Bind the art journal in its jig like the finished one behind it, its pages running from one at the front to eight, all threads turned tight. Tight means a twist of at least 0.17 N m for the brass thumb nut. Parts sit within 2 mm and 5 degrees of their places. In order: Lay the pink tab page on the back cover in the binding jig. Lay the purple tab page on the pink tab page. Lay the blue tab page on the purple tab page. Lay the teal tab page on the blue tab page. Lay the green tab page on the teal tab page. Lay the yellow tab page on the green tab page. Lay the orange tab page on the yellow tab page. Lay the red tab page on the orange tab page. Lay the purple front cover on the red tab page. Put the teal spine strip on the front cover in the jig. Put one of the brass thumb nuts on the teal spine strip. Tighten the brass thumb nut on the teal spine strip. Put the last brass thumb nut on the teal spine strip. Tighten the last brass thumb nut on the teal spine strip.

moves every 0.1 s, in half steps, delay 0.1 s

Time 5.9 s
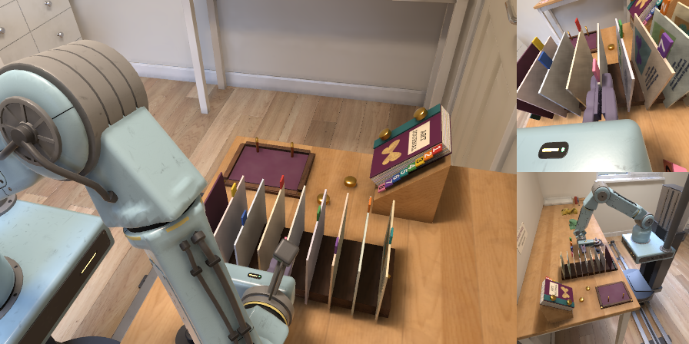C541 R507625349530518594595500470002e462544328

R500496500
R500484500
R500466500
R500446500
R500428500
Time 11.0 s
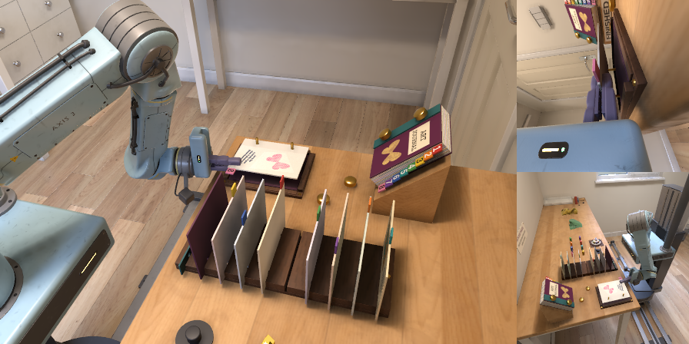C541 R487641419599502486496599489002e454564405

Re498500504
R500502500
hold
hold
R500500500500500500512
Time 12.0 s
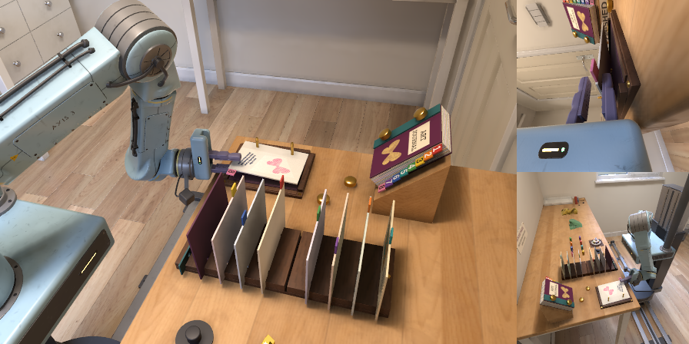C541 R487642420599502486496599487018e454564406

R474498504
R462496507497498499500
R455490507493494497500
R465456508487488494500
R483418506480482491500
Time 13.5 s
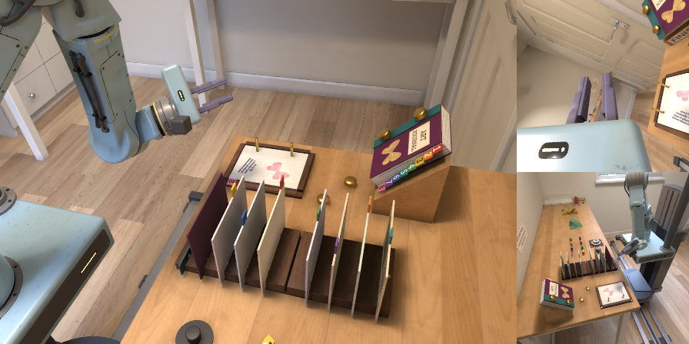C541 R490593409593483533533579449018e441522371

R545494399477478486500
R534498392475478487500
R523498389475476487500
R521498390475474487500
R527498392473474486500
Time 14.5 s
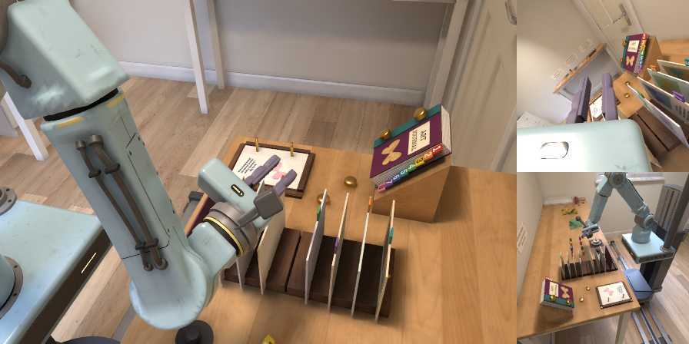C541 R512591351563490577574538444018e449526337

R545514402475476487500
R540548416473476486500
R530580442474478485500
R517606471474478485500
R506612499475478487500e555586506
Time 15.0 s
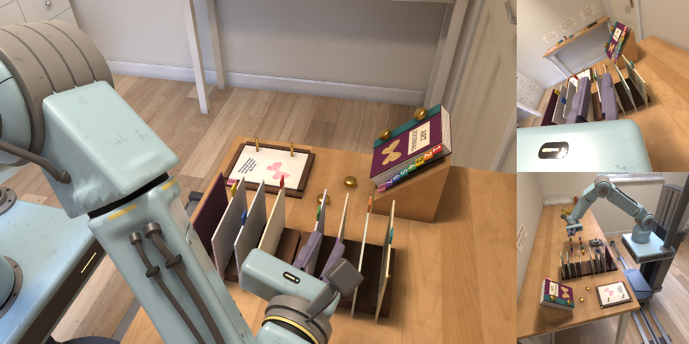C541 R522604329544504590589515456018e462545323

R507596531476478489500
R512570549479482489500
R512538554487490494500
R510516550493496497500
R505506539
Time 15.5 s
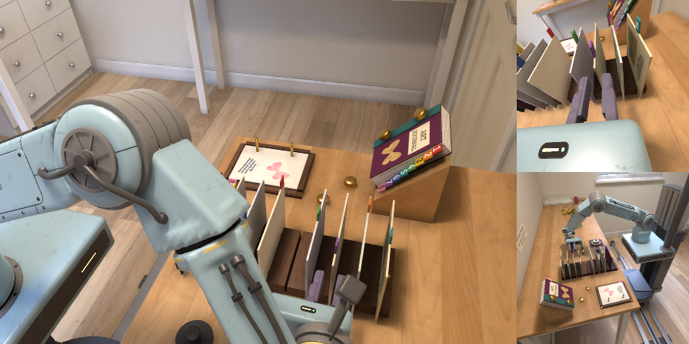C541 R524624339530517594595501470018e470557334

R501504528
R500502514
R500500507
hold
hold
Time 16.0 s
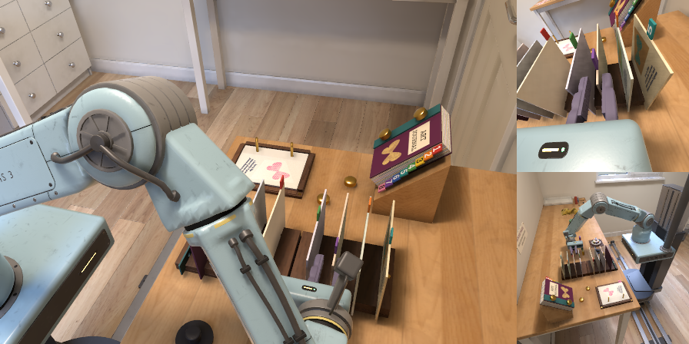C541 R524625344530518594595500470018e470557337

R500500500500500500482
hold
hold
hold
hold
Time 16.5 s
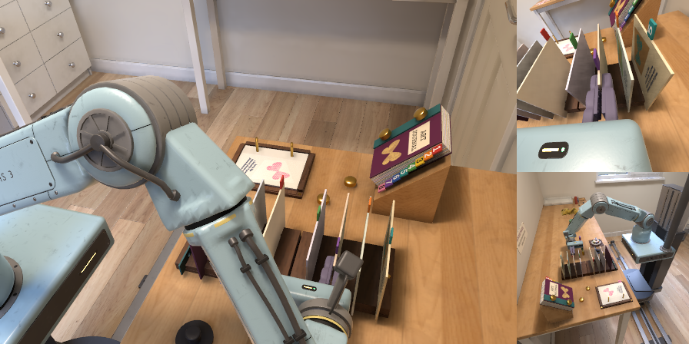C541 R524625344530518594595500470003e470557337

hold
hold
R500492500
R500478500
R500458500
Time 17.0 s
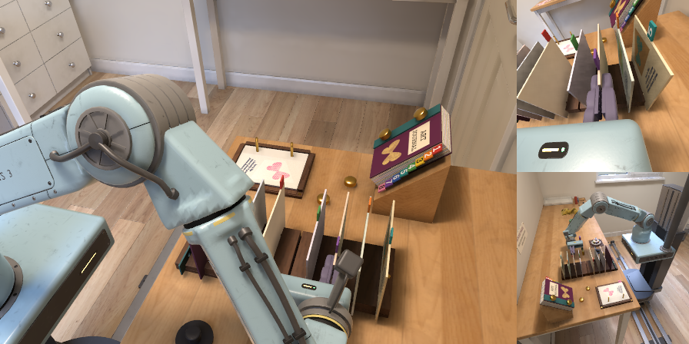C541 R524622344529518594595500470002e469555337

R500442500
R500420500
R500398500
R500386500504502502500
R500382500509506504500e452434502
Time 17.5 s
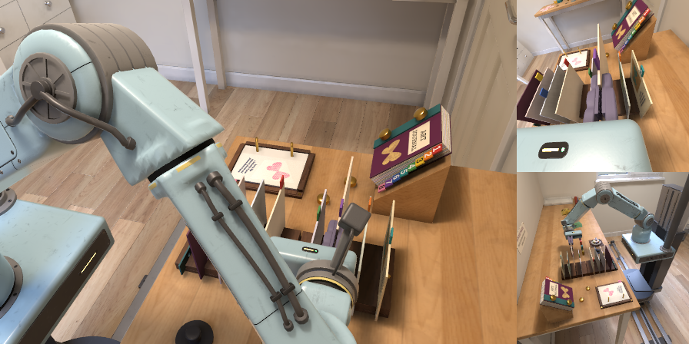C541 R524599344530517594595501469002e460539338

R492394514520514509500e450436510
R482414539530524514500
R472450565534530517500
R464490582535530518500
R460514591538528519500
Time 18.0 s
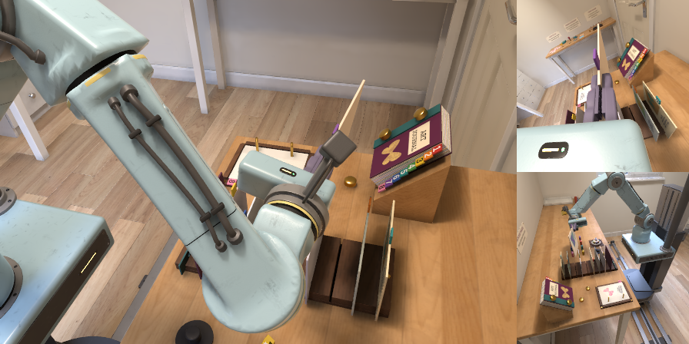C541 R519581357550498587584524452002e447523345

R457520590538528519500
R455522591535530518500
R457522590535530518500
R459524589535528518500e491496543
R461522585535528518500
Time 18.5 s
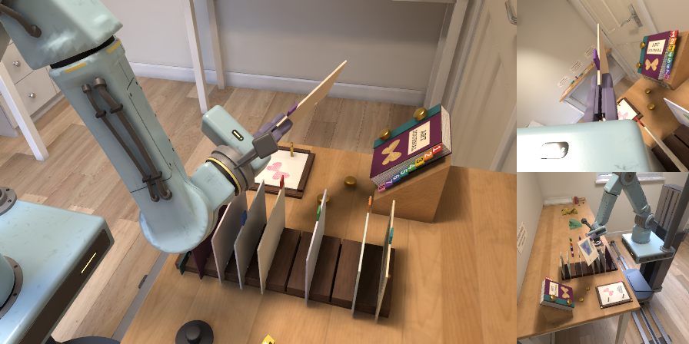C541 R507587382574483565562555444002e441519356

R462522583534528517500
R464522579531526516500
R468522577529526517500
R465522573529526517500
R463522570530524514500
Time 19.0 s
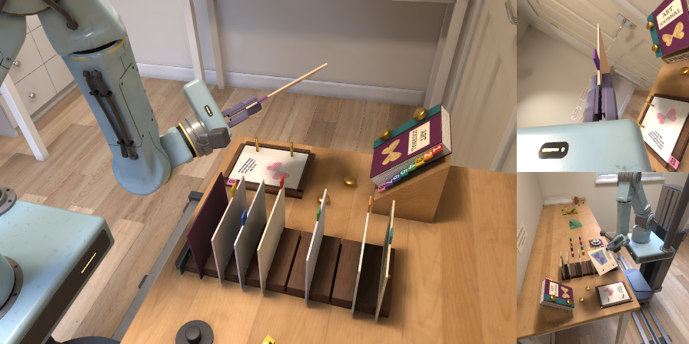C541 R497593404590480539538579452002e443523369

R462530564530524514500
R463542558528526515500
R467556553529528517500
R475580539532530518500
R485600521535530518500
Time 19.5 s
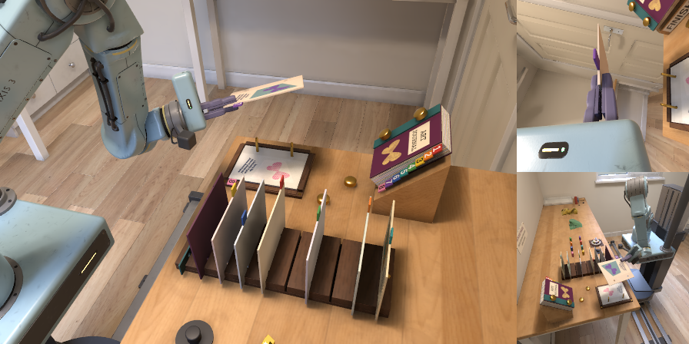C541 R488607419599487510515594471002e446536389

R494606506535530518500
R498598497531526516500
R499580494522520512500e516556533
R500562496515514509500e515548521
R501544497e511534514
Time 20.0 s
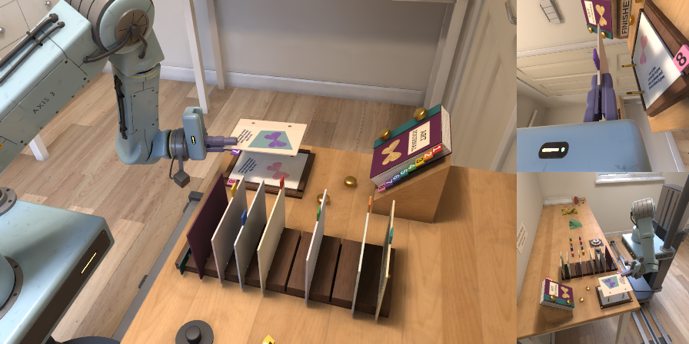C541 R487631419599500487499600494002e450553404

R500530500
R502516499
R500504500
hold
hold
R500502500498502501500
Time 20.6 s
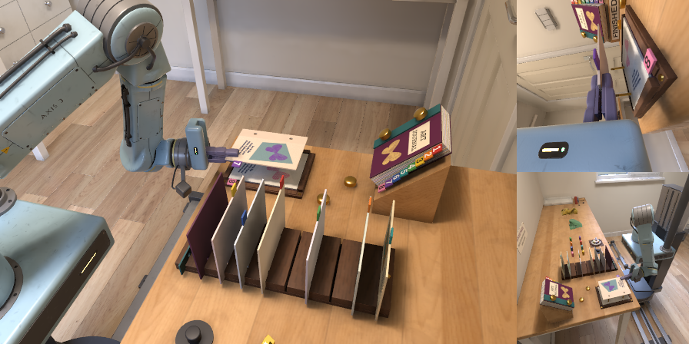C541 R487635419599501487498600494002e450556406

R503504501
R503508501
R500514500
R498518501
R500522500497500499500
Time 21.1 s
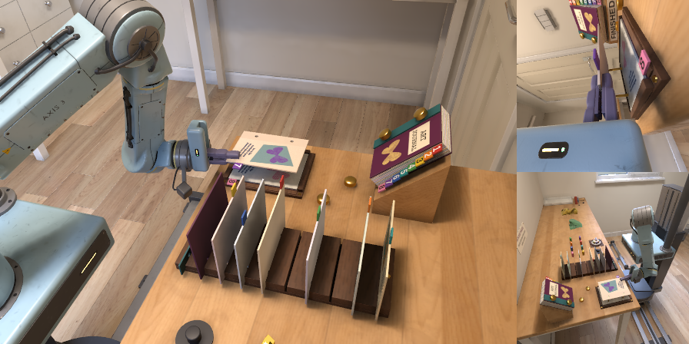C541 R487637419599501486498600493002e451559407

R502520499494500501500
R502514499492500503500
R502510499494500501500
R502510499494500501500
hold
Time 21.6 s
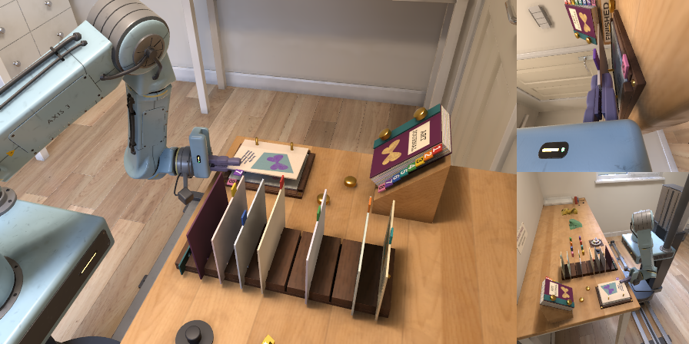C541 R487642419599502486497599488002e452563408

hold
hold
R500500500500500500512
hold
hold
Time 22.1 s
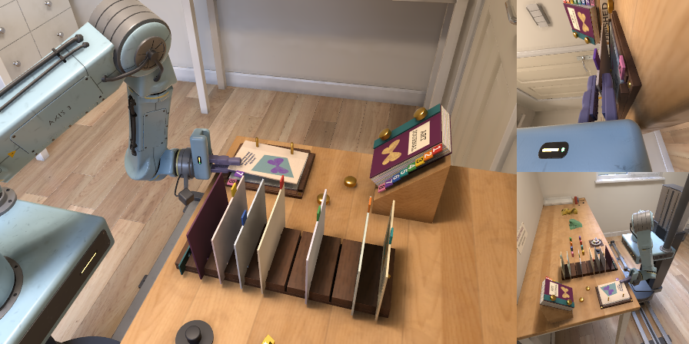C541 R487642419599502486496599487018e452563408

hold
R494500501
R480500503e492500510
R465496505499498498500
R453494508496494498500
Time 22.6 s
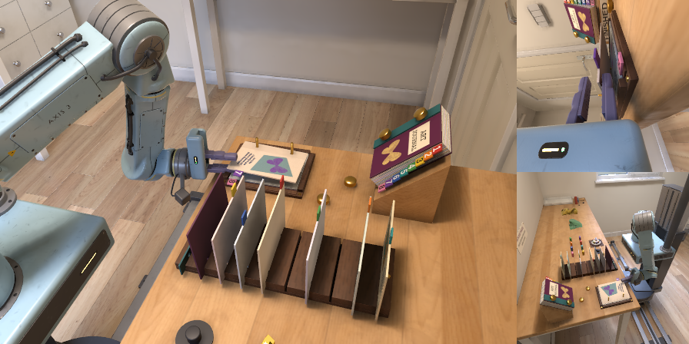C541 R483642420599502487497599487018e449562411

R456468509487488494500
R476428508479482489500e468444498
R493396507474476485500e469416477
R500380504469474484500e466402460
R504374500468472482500e478396431
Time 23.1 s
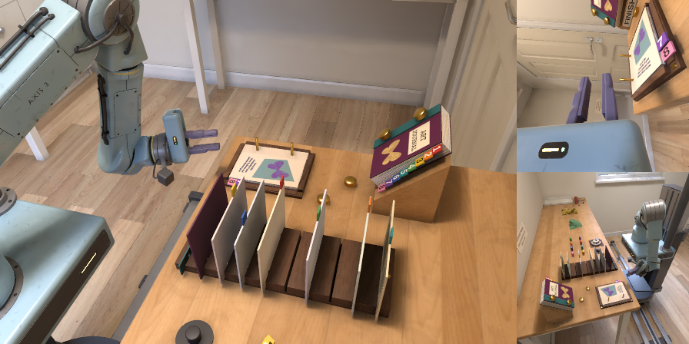C541 R477621422599491506511594467018e439545409

R514376489468470482500e495400397
R527398476471472483500e506418385
R541428463474476485500e513442396
R552454458475478487500
R557470444475478487500
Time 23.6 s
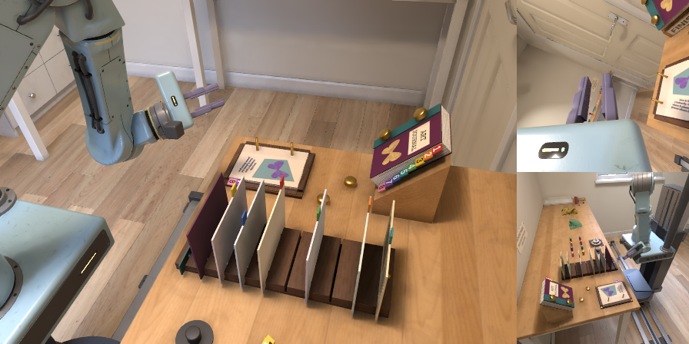C541 R486597415593483533533579449018e440525382

R557486422476478489500
R549496404476478489500
R535498393477478486500
R516498386477476486500
R500496382476476489500
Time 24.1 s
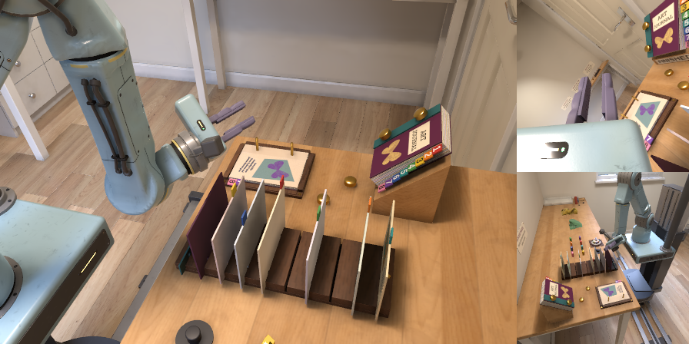C541 R497594388581482556553562442018e445523362

R479494383474476488500
R462494389473476486500
R456496388472474485500
R465498390469470484500
R482512391466468483500
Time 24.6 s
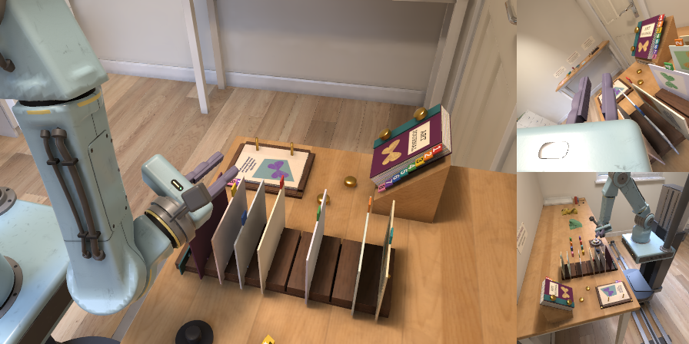C541 R488593360566489574571541443018e445521347

R497538396468470482500
R506570423469470484500e555564449
R506604461469470484500e566582466
R506614501469472484500e570588503
R508600532472474485500e563578545
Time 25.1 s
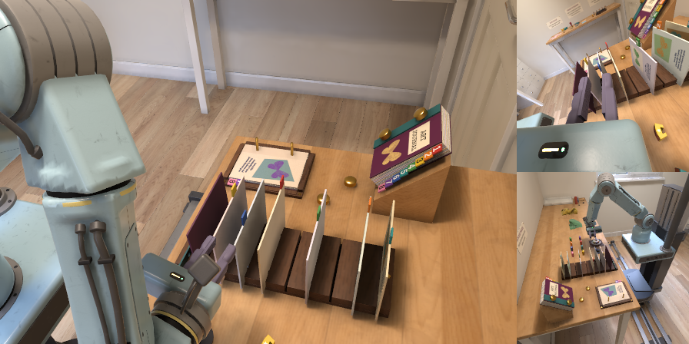C541 R488614340539508592591510460018e460539334

R512570549478480488500
R513538555487488494500
R510514550492494498500
R504506540
R500504523
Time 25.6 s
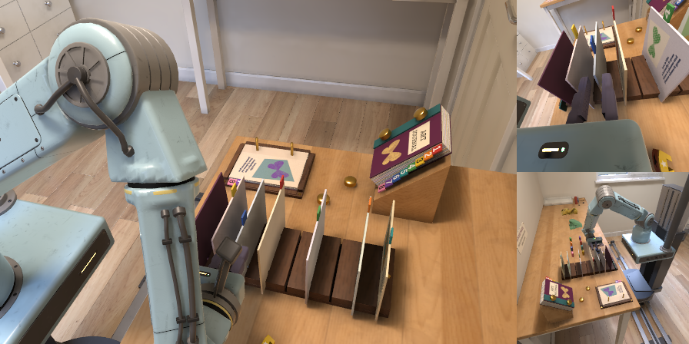C541 R490625353529518594596500471018e466547349

R500502512
R499500506
hold
hold
hold
R500500500500500500482
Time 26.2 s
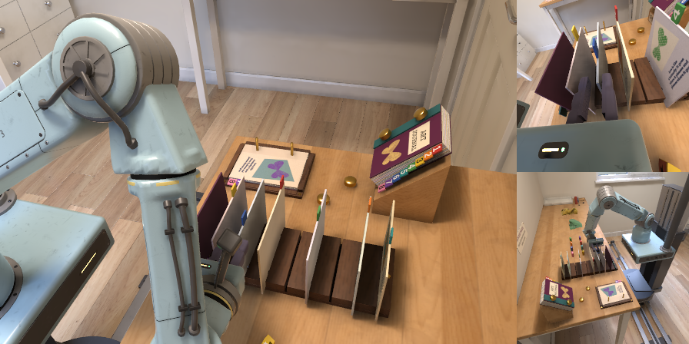C541 R490625355529518594595500470018e466547350

hold
hold
hold
hold
hold
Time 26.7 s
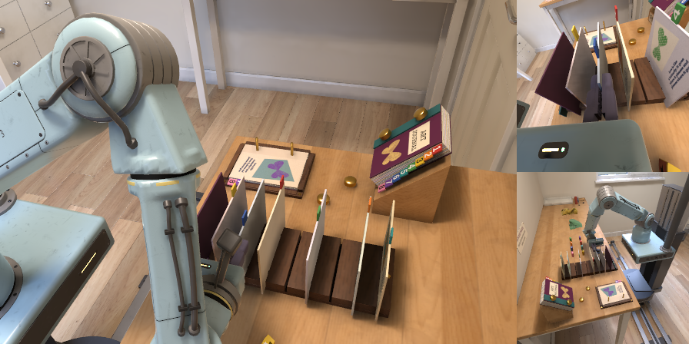C541 R490625355529518594595500470002e466547350

R502494499
R502482499
R500464500
R500446500
R500426500
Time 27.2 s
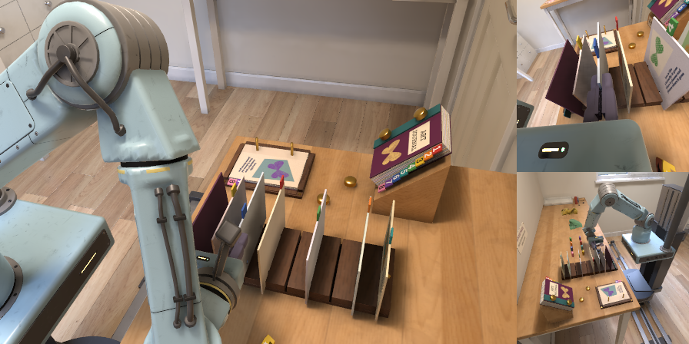C541 R490617355529518594595500470002e462540350

R500406500
R500394500506504501500e435424505
R500392500513510506500
R500406512521518511500
R501426532530524514500
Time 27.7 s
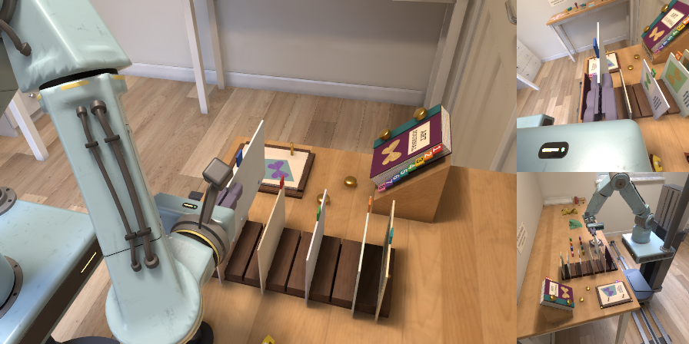C541 R490590355536511593593507463002e444520350

R500452557536528516500
R499488571537530517500
R501510577535530518500
R506520581535528518500e506508532
R513522581535528518500e515516535
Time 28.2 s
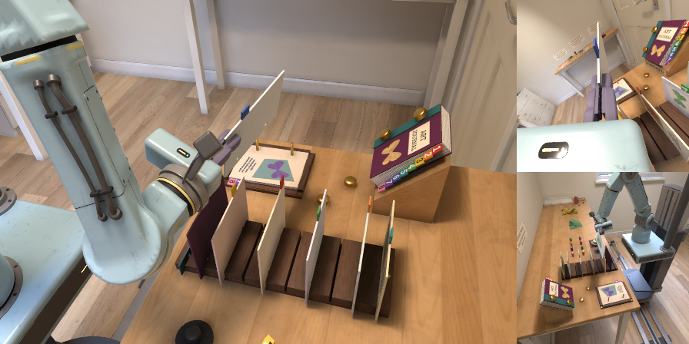C541 R491587375560490579576537447002e438516356

R521524583535530518500
R522524585535530518500
R514526588535528518500
R503526585534528517500
R488524578531528516500
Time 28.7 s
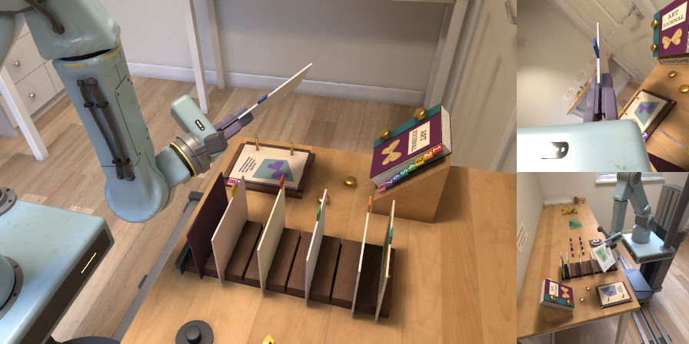C541 R495594398582480554552567446002e443523366

R478522570531526516500
R474524564531526516500
R474528556531526516500e523538545
R478536551531528516500
R485552547534530517500
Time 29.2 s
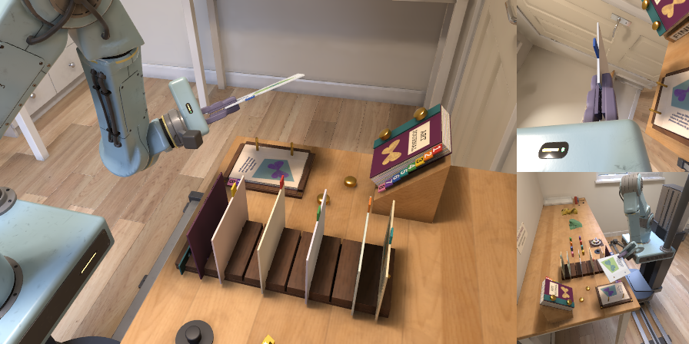C541 R488601415595482526527587459002e449532380

R490570537535530518500
R496582519535530518500
R499586506533530519500
R499584498532528518500
R500574496526522515500
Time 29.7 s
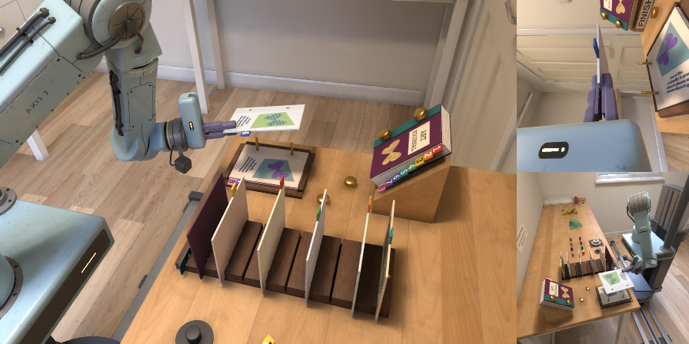C541 R487623420600495494504599486002e450548399

R501558497518516510500
R501546497510508505500
R500534500
R500520500
R500508500
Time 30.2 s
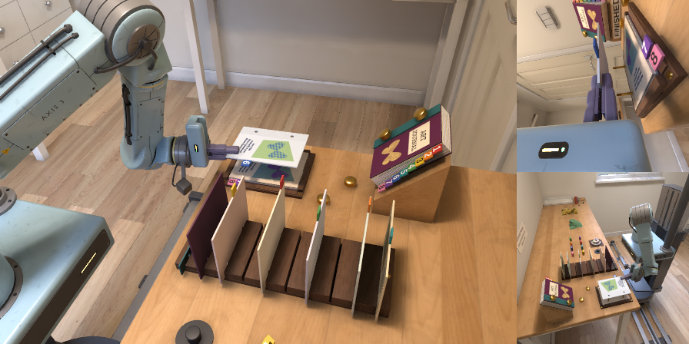C541 R487634420599501487499600494002e451557405

hold
hold
R500502500498502501500
R500508500497504502500
R500512500e506512501
R497514499e507512500
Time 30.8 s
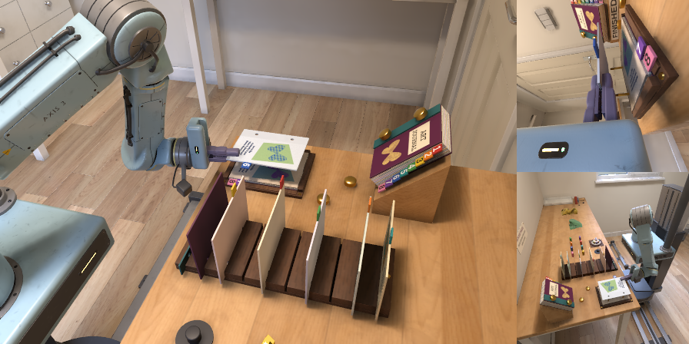C541 R487636420599502485497600493002e452558405

R499518498
R500522500
R501518502497500502500
R500514500492500503500
R500516500489500505500
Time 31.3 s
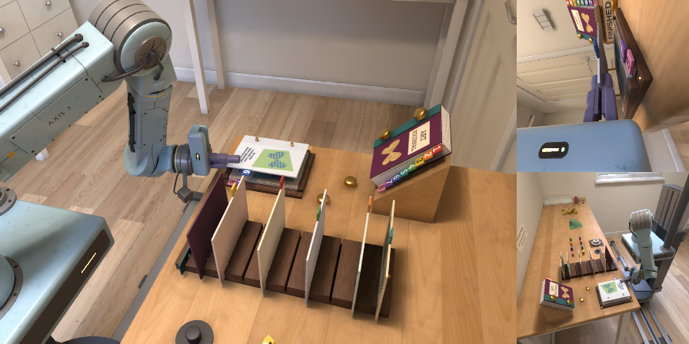C541 R487640420599501485498600492002e452562407

R501516502490500506500
hold
hold
hold
R498490501502498503500
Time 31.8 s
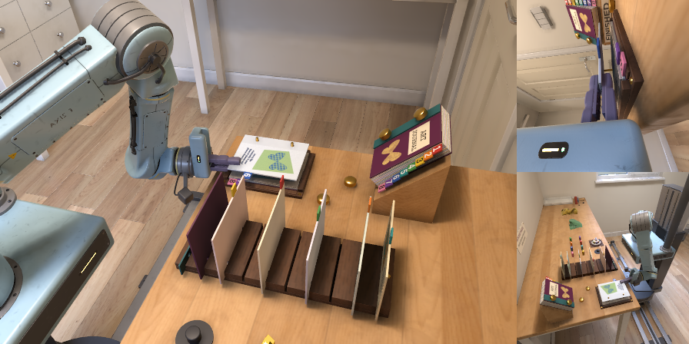C541 R487641420599501485497599489004e453564407

R498478501507498500500
R498490501
R500510500497500502500
R501518502492500503500
R501516502492500503500e509516499
